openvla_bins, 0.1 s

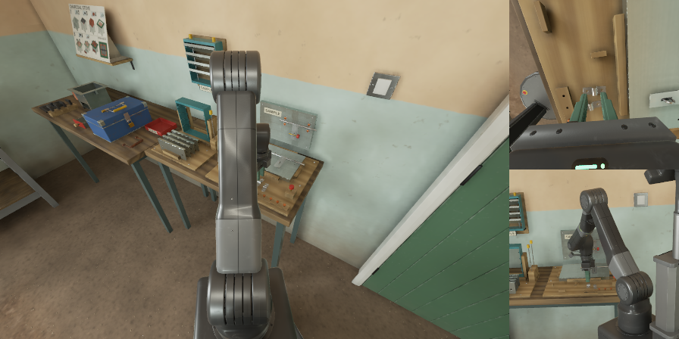R 23 27 933, 0 74 68, 58 -55 60, 24. Base. Camera 698, 0 -74 -68

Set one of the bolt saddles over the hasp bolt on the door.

128 133 133 128 128 128 56 128 128 128
